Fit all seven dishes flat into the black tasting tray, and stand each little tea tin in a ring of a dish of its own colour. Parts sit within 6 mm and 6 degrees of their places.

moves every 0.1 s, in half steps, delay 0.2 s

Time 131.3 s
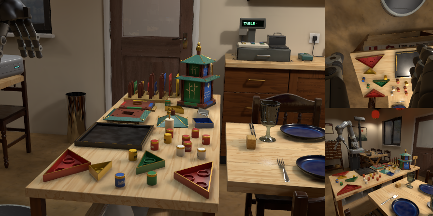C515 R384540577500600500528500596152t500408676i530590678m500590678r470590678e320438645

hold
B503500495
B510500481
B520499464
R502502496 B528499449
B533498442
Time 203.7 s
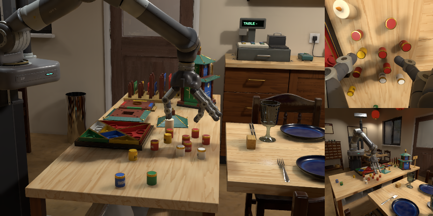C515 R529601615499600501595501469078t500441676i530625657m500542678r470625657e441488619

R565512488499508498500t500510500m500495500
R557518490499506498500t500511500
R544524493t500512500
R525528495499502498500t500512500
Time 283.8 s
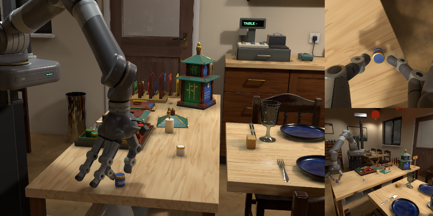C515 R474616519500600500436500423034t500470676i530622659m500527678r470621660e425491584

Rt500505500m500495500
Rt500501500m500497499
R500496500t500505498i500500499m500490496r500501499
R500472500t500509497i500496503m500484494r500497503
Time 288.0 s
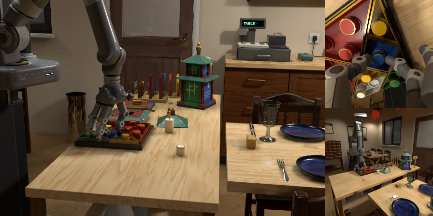C515 R458613612500600500436500423028t500472676i530595676m500524678r470597676e417456633

R536448482500508500500i500519490r500516491
R569462467500512500500i500520489r500520487
R592482459501516502500i500516489m500503500r500517488
R597494456500518500500i500511491r500513490
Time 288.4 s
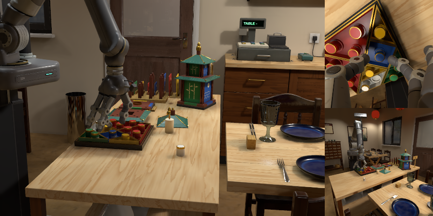C515 R465603608500600500432500427043t500466676i530611668m500532678r470610668e414453635

R596498454500518500500i500505496r500508493
R596500454500518500500i500508493r500504496
R596502454499520498500i500508493r500503497
R596500454499520498500i500505496r500505496
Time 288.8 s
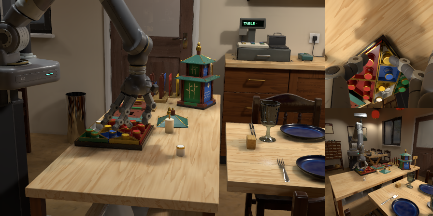C515 R487602598499600500422499437045t500465676i530619662m500533678r470621661e426464633

R595500457501518497500i500505496
R594502455501518497500i500504496e543566471
R591506457499516498500r500501499e542572469
R582514462499512498500i500502498
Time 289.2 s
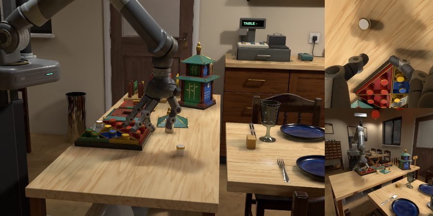C515 R508602588499600501413499450045t500465676i530623659m500533678r470625657e437478628

R554528474499508498500
R527536487500506496500
R509524495i500504496
R502506499499500498500
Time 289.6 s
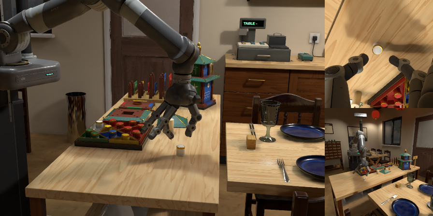C515 R520608581499600500410499457045t500465676i530622660m500533678r470625657e444493623

hold
Ri500504496
R498502501t500504500i500503497m500496500
R498514501t500505500m500495500
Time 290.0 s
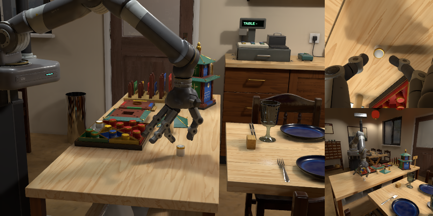C515 R521609581500600500410500457045t500465676i530622660m500533678r470625657e444493623

R500528500m500495500
R500532500t500505500m500495500
R500526500t500505500m500495500
R500516500t500505500m500495500
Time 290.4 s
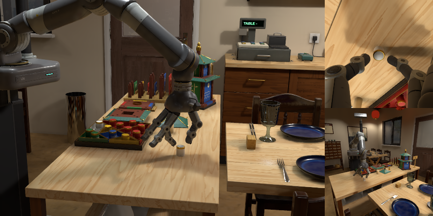C515 R521614581499600500410500457035t500469676i530621661m500528678r470625657e445496623

R499510498t500505500m500495500
Rt500505500m500495500
Rt500501500m500497499
Rt500505498i500502498m500491496r500497503
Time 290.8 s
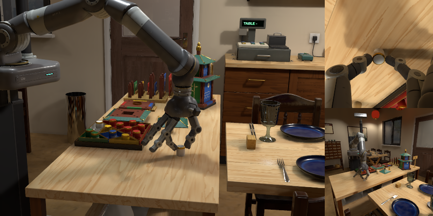C515 R521616581500600500410500457027t500474676i530621661m500524678r470625657e446497622

R498498501t500509497i500498502m500484494r500493506
R500474500t500511496i500494505m500483494r500493506
R497448502t500512496i500492506m500483494r500492506
R479434512i500492506r500492506
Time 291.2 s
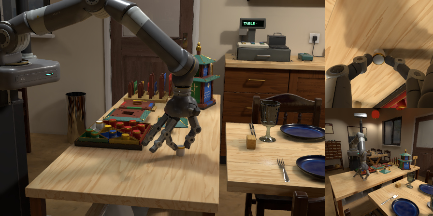C515 R521614581500600500410500457025t500474676i530618663m500522677r470619662e445496623

R460438523i500494504r500492506
R439460538i500495503r500492505
R420486549i500496503r500492505
R411498554i500495503r500493505
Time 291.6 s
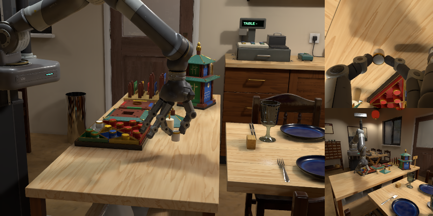C515 R512602586500600500410500457024t500475676i530609669m500522677r470610668e439481628

R411498554i500495503r500492505
R410498552i500499501r500495503
R410498552i500498501r500501499
R412498551r500501499
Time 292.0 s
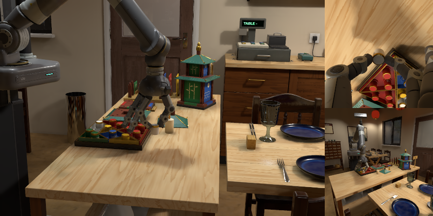C515 R493602599501600500410501457024t500475676i530604672m500522677r470601674e429466635

R413498553i500499500r500499500
R413500553i500499500
R412500551i500498501r500497501
R410498552i500496502r500496502
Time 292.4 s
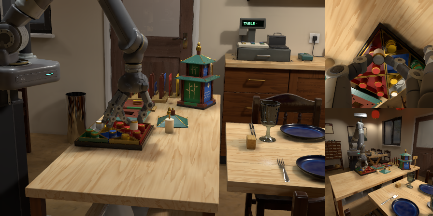C515 R473601611501600500410500457024t500475676i530603673m500522677r470601674e418456641

R411498554
R413498553i500497501r500496502
R414500552
R417506548i500497501
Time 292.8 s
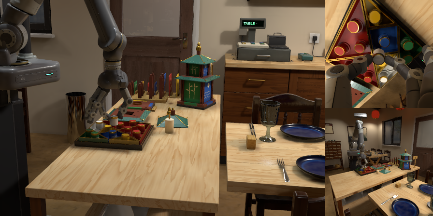C515 R453601623500600500410500457024t500475676i530599675m500522677r470597676e406448646

R427516542i500496501m500484495
R458532524
R488540507
R500528500
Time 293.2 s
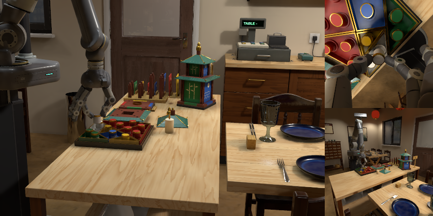C515 R438605632500600500410500456024t500475675i530595676m500522678r470595676e401446648

R500508500
hold
hold
hold
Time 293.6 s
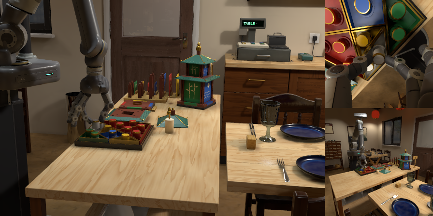C515 R438608632500600500410500457024t500475675i530594676m500522678r470595676e405447647

hold
R500506500
R502514499
R503518498
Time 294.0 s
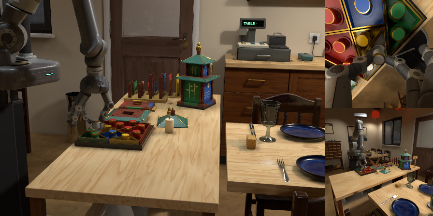C515 R438609632500600500410500457024t500475675i530594676m500522678r470595676e406448647

R502516499
R498512501
R500508500
R500504500
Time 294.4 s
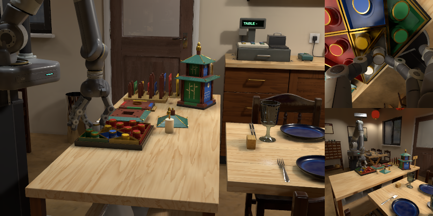C515 R438613632500600500410500457024t500475675i530594676m500522678r470595676e409450646

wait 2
Rt500506498m500491497
R500502500t500499500m500499500
Rt500498500m500501500
R500496500t500497500m500503500
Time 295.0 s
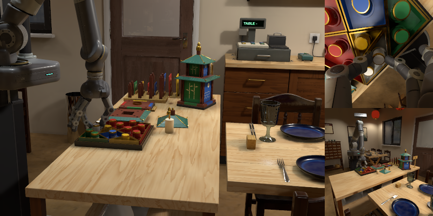C515 R439613632500600500410500457025t500475675i530594676m500523678r470595676e410450645

R500476500t500496500m500504500
R500452500t500492500i500509496m500508500r500508496
R500428500499500498500t500490500i500519490m500511500r500517491e424458509
R502412499i500518490r500517490
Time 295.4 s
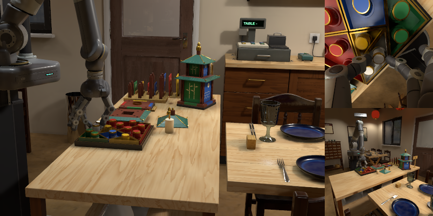C515 R439610632500600500410500457032t500471676i530594676m500526678r470595676e404447647

R508408493i500516490r500515490
R519412489t500497500i500513490
R542432476i500511492r500508494
R559456466i500507494r500507494
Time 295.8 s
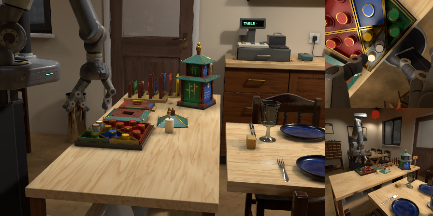C515 R440590631501600500410501456050t500463676i530615665m500536678r470612668e385438646

R565480465i500504497r500505496
R555496471r500505496
R529500483r500506495
R508500493
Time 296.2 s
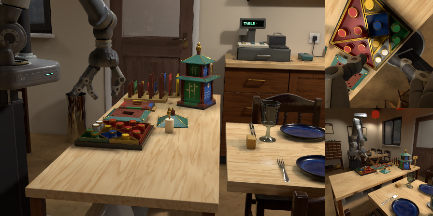C515 R452582624500600500410500457052t500462676i530624657m500537678r470616664e390440646

Rr500505496
R500500500r500504496
hold
hold
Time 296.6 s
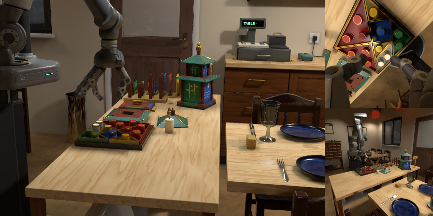C515 R454582622500600500410500456052t500461676i530625657m500537678r470622659e391441646

hold
hold
hold
hold
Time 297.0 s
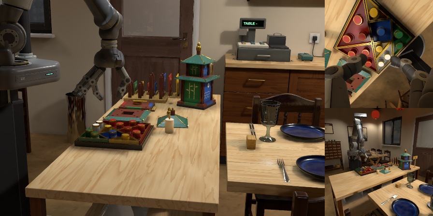C515 R454582623500600500410500456052t500461676i530625657m500537678r470625657e391441646

hold
hold
hold
hold
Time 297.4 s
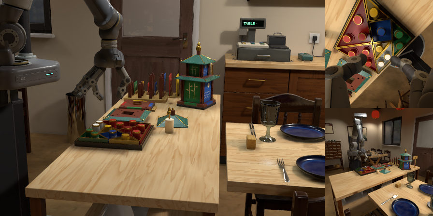C515 R454582623500600500410500456052t500461676i530625657m500537678r470625657e391441646

hold
hold
hold
hold
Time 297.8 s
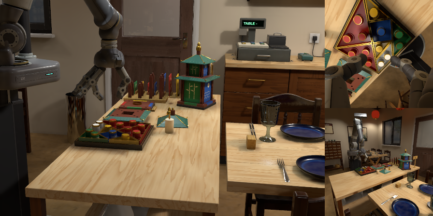C515 R454582623500600500410500456052t500461676i530625657m500537678r470625657e391441646

done
